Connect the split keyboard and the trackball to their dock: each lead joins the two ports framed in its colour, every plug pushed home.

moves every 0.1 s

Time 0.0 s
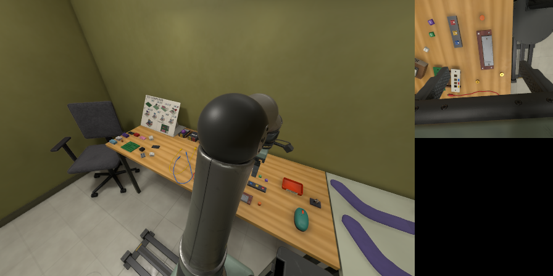C536 R559623358500600500451500413110e511529290 E440536

hold
E509502
E532509
E565517
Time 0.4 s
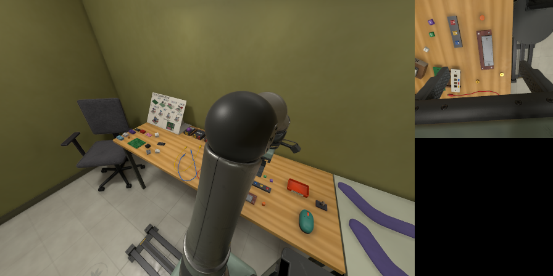C538 R569622353500600500444500417110e516528289 E444537

E598526
E622532
E633535
E629534
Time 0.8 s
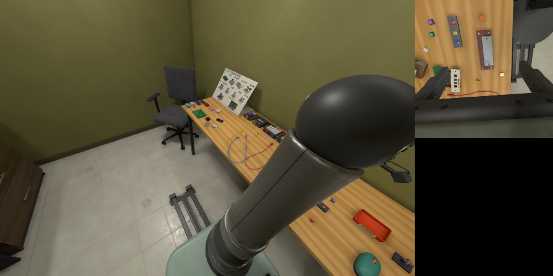C544 R617620314500600500414500449110e542526278 E470543

E611530
E580522
hold
hold
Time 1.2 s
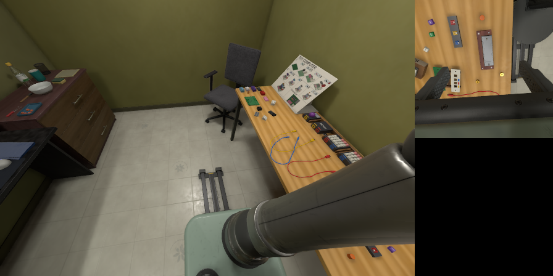C551 R643617262500600500401500487110e560523259 E493550

hold
hold
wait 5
B501500499
B501500498
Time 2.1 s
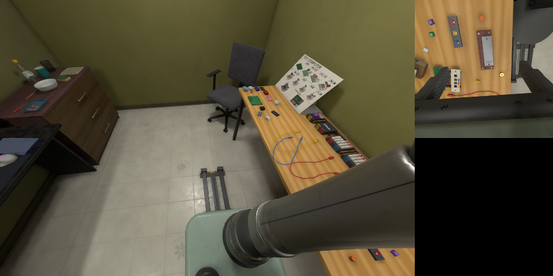C551 R643617260500600500401500489110e560523259 E494550

R500500501500499500500 B501500497
B501500497
R500500501 B502500497
R500500501500499500500 B503500496
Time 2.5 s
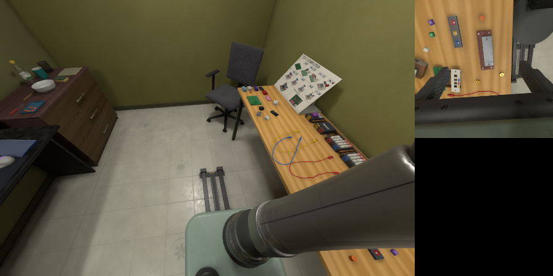C551 R643617260500600500401500488110e560523259 E494550

R500500501 B503500495
R500500501500499500500 B503500494
R500500501500499500500 B503500494
R500500502500499500500 B503500494
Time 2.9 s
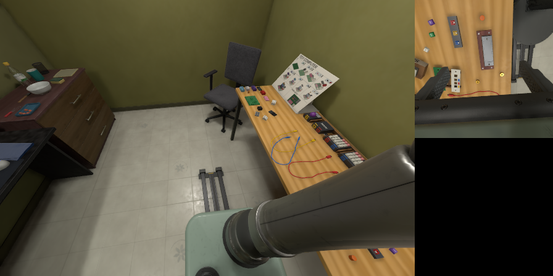C551 R643617261500600500401500486110e560523259 E494550

R500500502500498500500 B504500493
R500500501500498500500 B505500492
R500500502500498500500 B505501491
B505501491
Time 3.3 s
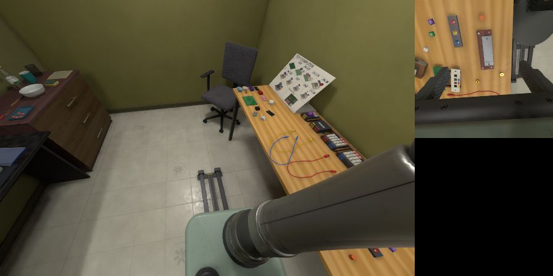C551 R643617261500600500401500484110e560523259 E494550

R500500501500498500500 B505500491
R501500502500498500500 B505500490
R500500502500498500500 B506500489
R500500502500498500500 B507501488
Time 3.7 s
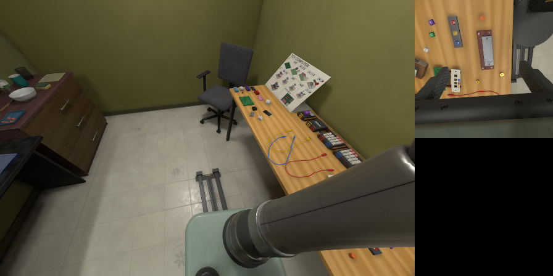C551 R643617262500600500402500481110e560523259 E494550

R500500503500497500500 B507501488
R499499502500497500500 B507500488
R501501502500498500500 B507501487
R501500503500498500500 B508501486
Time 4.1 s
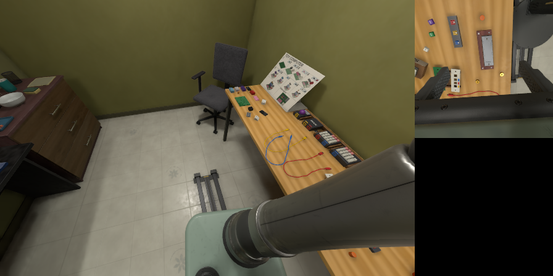C551 R643617263500600500403500477110e560523259 E494550

R500500503500497500500 B508501486
R501501503500497500500 B508502486
R500500502500497500500 B508501485
R501500503500497500500 B509501484
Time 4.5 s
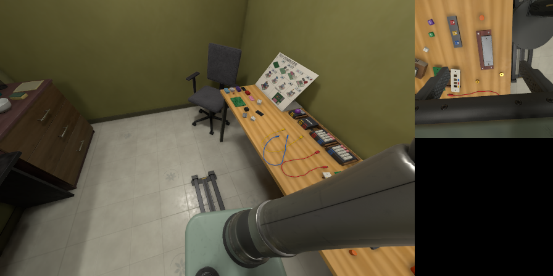C551 R644617264500600500404500472110e561523259 E494550

R502500503500497500500 B510502484
R500499502500497500500 B510502484
R502500503500496500500 B510502483
R502500503500496500500 B510502482
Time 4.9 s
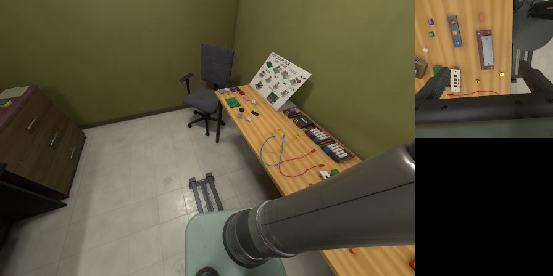C551 R644617266500600500405500467110e561523260 E494550

R501500503500497500500 B510502482
R502500503500497500500 B511503482
R502500503500496500500 B511503482
R501500504500496500500 B511503481
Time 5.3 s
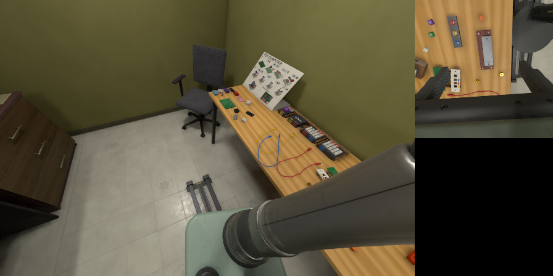C551 R645617267500600500407500462110e562523260 E494550

R503500504500496500500 B511503480
R502500503500496500500 B512503480
R503501504500496500500 B512504480
R503500504500496500500 B512505479
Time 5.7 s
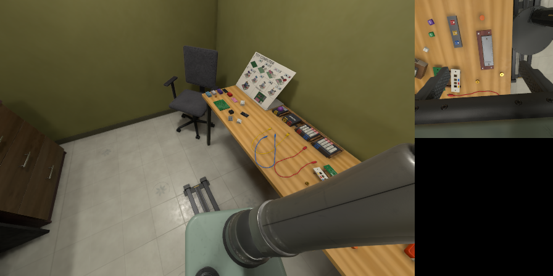C551 R646617269499600500410499457110e563524260 E494550

R503499504500496500500 B512504479
R503500505500496500500 B513504479
R503500505500496500500 B513505478
R503499505500495499500 B512506478
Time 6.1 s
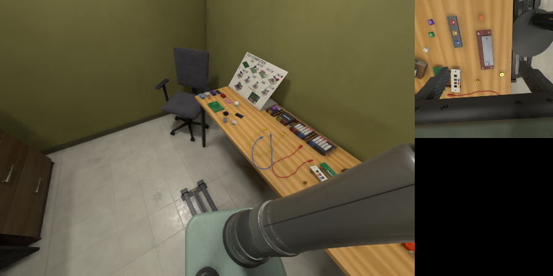C551 R647617271499600500413499451110e564524261 E494550

R504500506500495499500 B512506478
R503501505500496500500 B513505477
R504501506500496500500 B513506477
R505500505500495500500 B513507477
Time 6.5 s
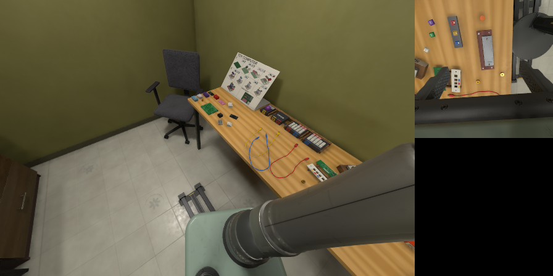C551 R649617273500600500416500445110e565524261 E494550

R504499505500495500500 B513507477
R505500507500496500500 B513507476
R504500506500495500500 B513507476
R505500507500495500500 B513508476
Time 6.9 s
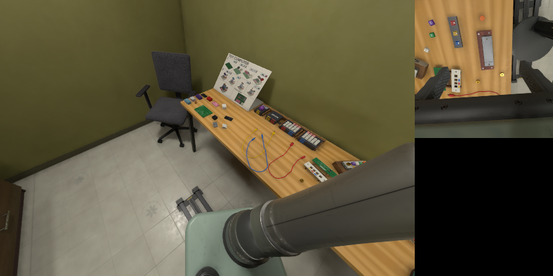C551 R651617276500600500421500439110e568525262 E494550

R505500508500495500500 B513508476
R505500507500495500500 B513508475
R505501508500495500500 B513509475
R505500508500496500500 B513509476
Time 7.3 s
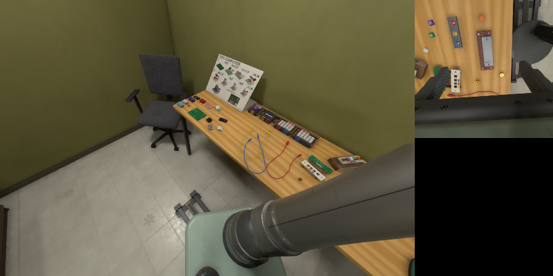C551 R653617279500600500426500433110e570526263 E494550

R505500509500495500500 B513509476
R506500509500495500500 B512509475
R505500509500495500500 B512510475
R505500510500495500500 B512510475
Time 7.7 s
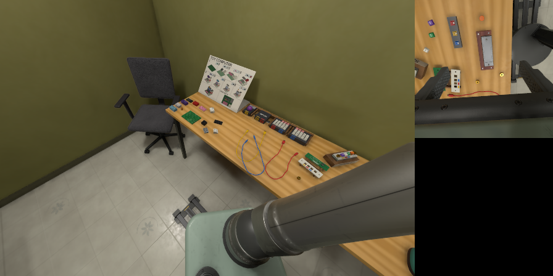C551 R655617283500600500431500428110e573527264 E494550

R505500510500495500500 B512510475
R506500510500495500500 B511510474
R505500510500495500500 B511510474
R505500512500495500500 B512511475
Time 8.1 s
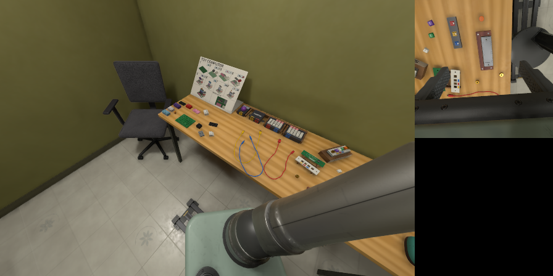C551 R657617287500600500436500423110e575528265 E494550

R505500512500495500500 B511511475
R505500512500495499500 B510511475
R505500511500495499500 B510511475
R505500513500495500500 B511511475
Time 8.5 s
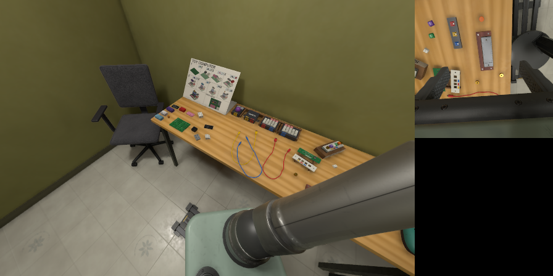C551 R660617293500600500443500418110e578530266 E494550

R505500514500495500500 B510511475
R505501514500495500500 B509512475
R503499513500495500500 B509512475
R503500514500495500500 B509511475
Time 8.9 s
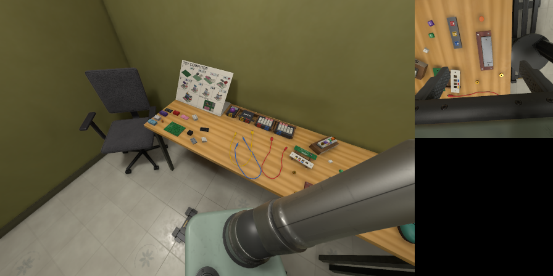C551 R662617299500600500449500414110e581531268 E494550

R504500514500496500500 B508511475
R504500515500496500500 B508512475
R503500515500495500500 B508512475
R503501515500495500500 B508511476
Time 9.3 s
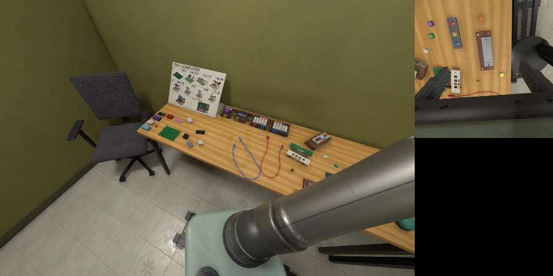C551 R663617305500600500455500411110e583533271 E494550

R503500514500495500500 B507511476
R502500516500495500500 B506511476
R501500515501495500500 B506511476
R502501517500496500500 B506511477
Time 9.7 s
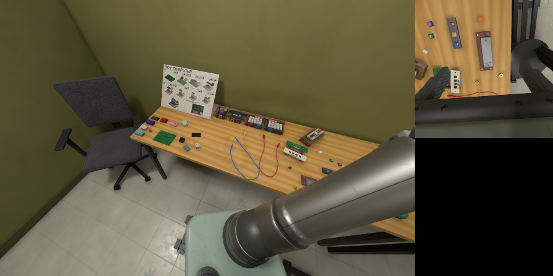C551 R664617311500600500462500408110e586535273 E494550

R501500516500496500500 B506511477
R501500517500495500500 B506511477
R501500515500495500500 B505511477
R500500516500496500500 B504511478
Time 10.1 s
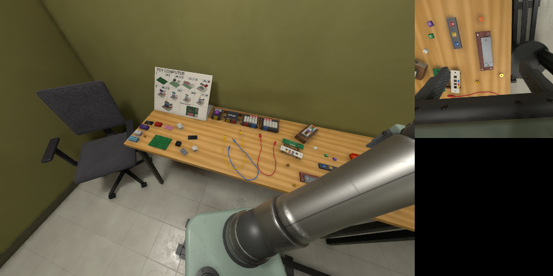C551 R664617318500600500468499405110e588537276 E494550

R499499515500496500500 B505510478
R500500516500496500500 B505510478
R499501517500496500500 B504510478
R498500516500496500500 B503510479
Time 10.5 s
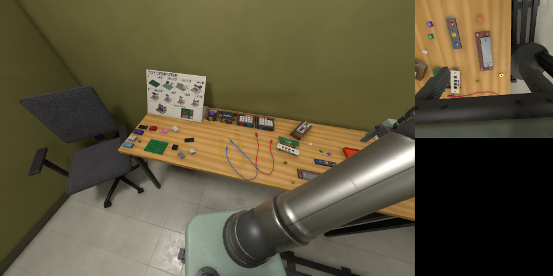C551 R664617326500600499475499403110e590539279 E494550

R499500517500495500500 B503509479
R499500515501496500500 B504509479
R498500516500496500500e504504503 B503509480
R497500515500496499500 B502509481
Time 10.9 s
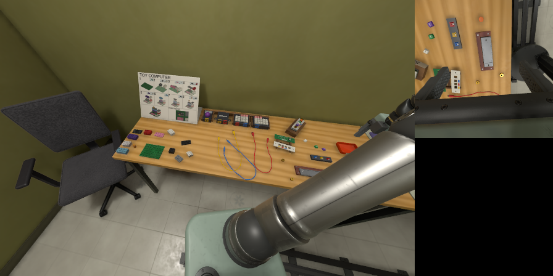C551 R663617334500600500481499402110e592541282 E494550

R498500514500496500500 B502508481
R497500515500496500500 B502508481
R497500515500496500500 B502508481
R496500515500497500500 B502508482
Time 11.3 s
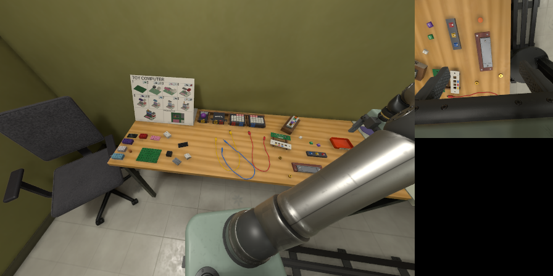C551 R662617340500600500487500401110e593542285 E494550

R496501515500497500500 B502508483
R496500513500497500500 B502507483
R496499514500496500500 B501507483
R497500514500496500500 B501506484
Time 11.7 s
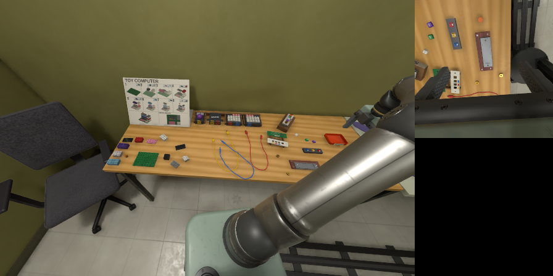C551 R660617345500600499492499400110e593544287 E494550

R496500512500497500500 B501506484
R496501513500497500500 B501506485
R496500511501497500500 B501506485
R495500512 B501506486
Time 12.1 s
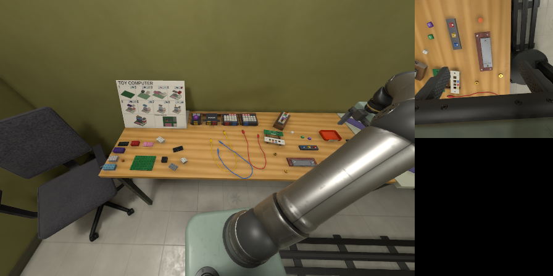C551 R658617352500600500498500400110e593545290 E494550

R496500510500498500500 B501505486
R495500512500497500500 B500505487
R496500511500497500500 B500504487
R495500509500498500500 B501504488
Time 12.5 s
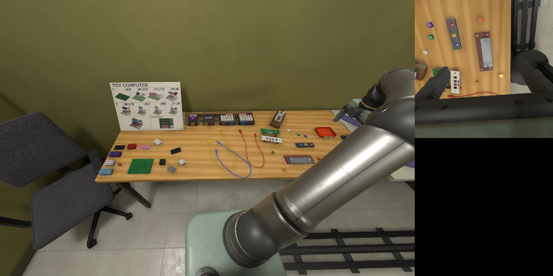C551 R656617357500600500501500400110e593547293 E494550

R496501510500498500500 B501504489
R496500509500498500500 B500504489
R496499508500498500500 B500504489
R496500508500498500500 B500504490
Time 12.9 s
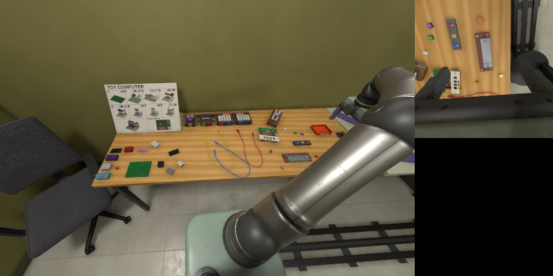C551 R655617360500600500504500400110e593548295 E494550

R496500508500498500500 B500503491
R496500507500498500500 B500503492
R497500507500498500500 B500503492
R497500506 B500503492
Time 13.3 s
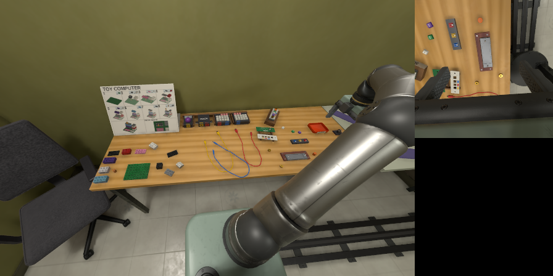C551 R653617364500600500507500400110e593548297 E494550

R497500506500499500500 B500502493
R497500505500499500500 B500502494
R497500505500499500500 B500502494
R498500503500499500500 B500502495
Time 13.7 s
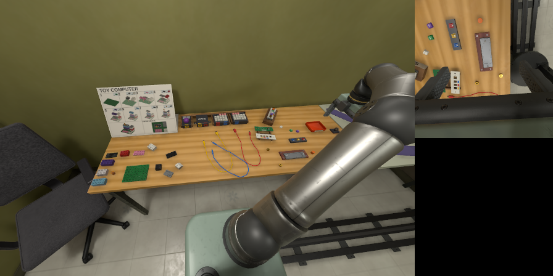C551 R651617366500600500509500400110e593549298 E494550

R498501503500499500500 B500501496
R498500503500499500500 B500501496
R498500503 B500501497
R499500502 B500501498
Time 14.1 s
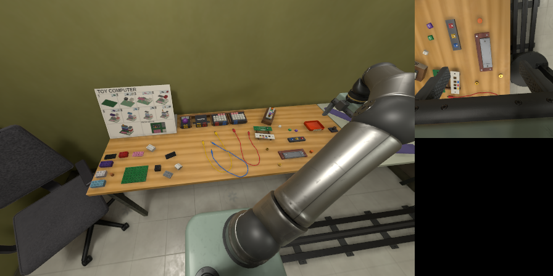C551 R650617367500600500510500400110e593549298 E494550

B500500498
R500500501500499500500
R499500501
R499500501
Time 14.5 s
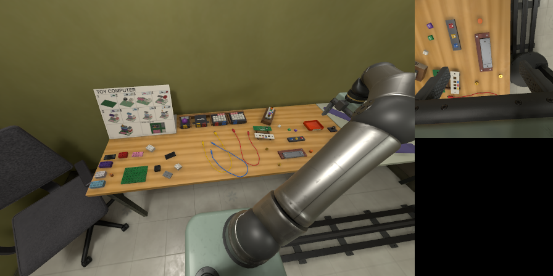C551 R650617368500600500511500401110e593549299 E494550

hold
hold
hold
R491503502500501500500
R480507505500502500500
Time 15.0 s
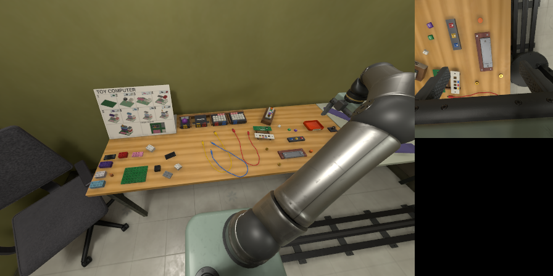C551 R649618368500600500510500401110e592549299 E494550

R467510508500504500500
R458513510500506500500
R452515511500507500500
R451516511500507500500
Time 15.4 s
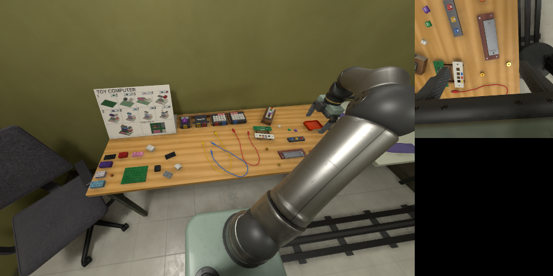C551 R631623372500600500502500400110e584543298 E494550

R451516511500507500500
R451516512500507500500
R451516512500506500500
R452516511500506501500
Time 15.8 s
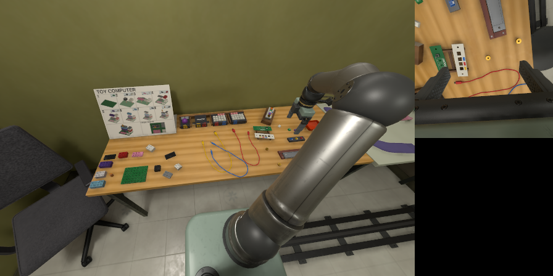C551 R610630377501600500492500400110e575539300 E494550

R452516511500507501500
R451515512500507500500
R451515512500507500500
R452516512500507500500
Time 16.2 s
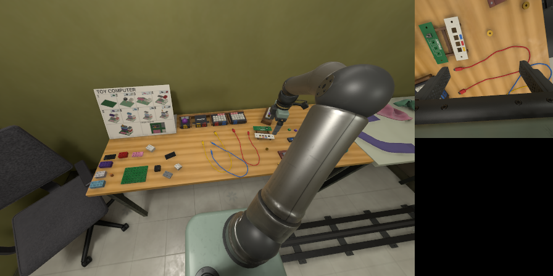C551 R588637382500600500481500402110e567538304 E494550

R452517512500506500500
R451516512500506501500
R451515511500507501500
R451516511500507500500
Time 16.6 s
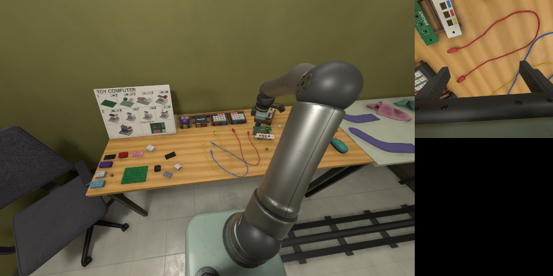C551 R567644387500600500471500404110e560539310 E494550

R451516512500507500500
R452516512500506500500
R455515511501506500500
R458513510501506500500
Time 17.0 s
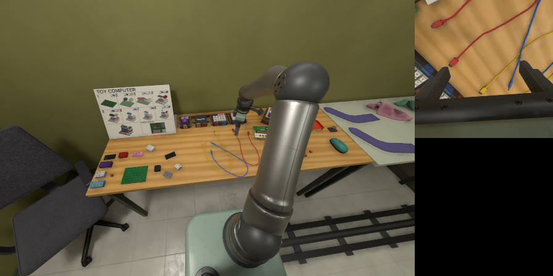C551 R546651392500600500462500408110e551542317 E494550

R469510507500504500500
R480507504500502500500
R491503502
R497500501
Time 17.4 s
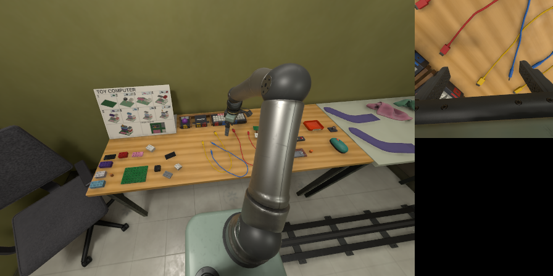C551 R536655394501600500458500409110e546544320 E494550

hold
hold
R493505498500502501487
R483510495500504501460
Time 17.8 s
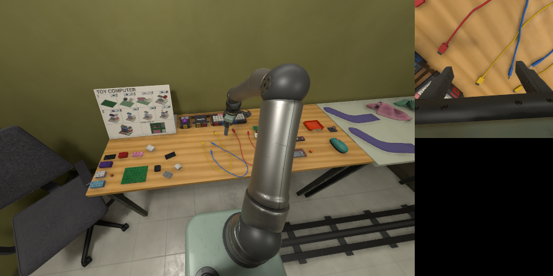C551 R533656393500600500456500410083e546544321 E494550

R471518490500507500467
R462523487500509500468
R459524487500509500500
R463523488500509500490
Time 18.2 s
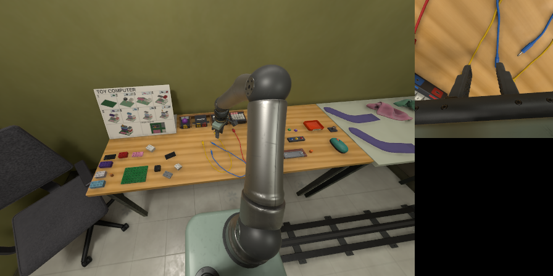C551 R518666388500600500445500417028e538546323 E494550

R473517490500507500500
R483510494500504500500
R492505497
hold
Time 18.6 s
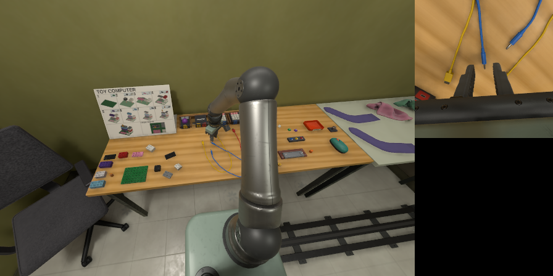C551 R511670385500600500440500420028e532547325 E494550

hold
hold
R500505500
R500511500
R500519500
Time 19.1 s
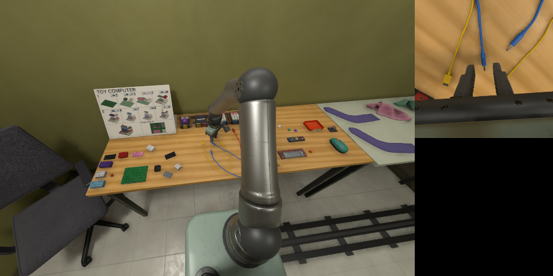C551 R511672385500600500440500420028e532548326 E494550

R500522500
R500521500
R500517501
R501512500
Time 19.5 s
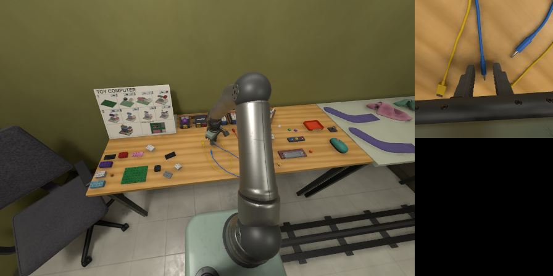C551 R511681386500600500440500420028e531553330 E494550

R501507500
R500503500
hold
R500500500
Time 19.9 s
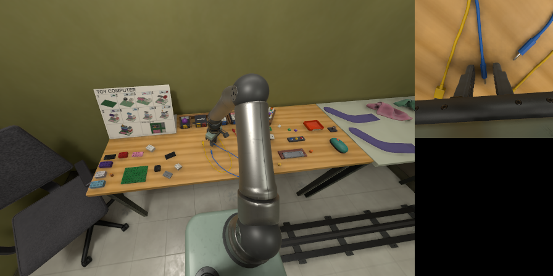C551 R511683386500600500440500420028e531555331 E494550

hold
R500500500500500500472
hold
hold
hold
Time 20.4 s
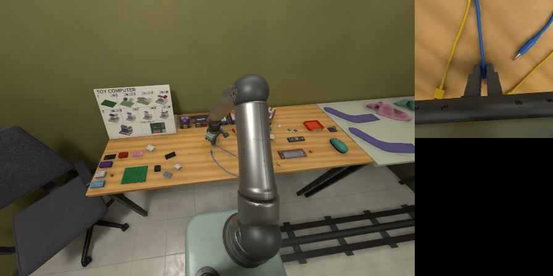C551 R511683386500600500440500420008e531555331 E494550

R500499500
R501491499500501500500
R502483500500503500500
R506477505499509500500
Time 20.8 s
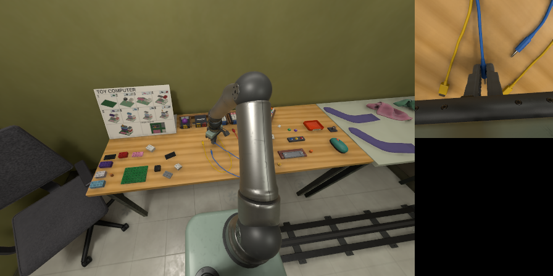C551 R512678386500600500437500422008e531552329 E494550

R510475512499515500500
R516481520500517500500
R519489526500517500500
R521496528500517500500
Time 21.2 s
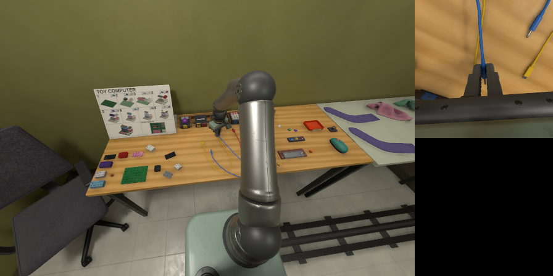C551 R518671394500600500421500438008e533551329 E494550

R521499528500518500500
R521500529500518500500
R521502529500517500500
R520505529501517500500
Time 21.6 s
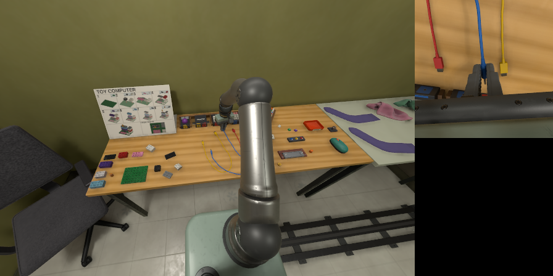C551 R528671408500600499407499464008e535558334 E494550

R518509529501517500500
R513514525500516500500
R508518519500513500500
R503517513501508500500
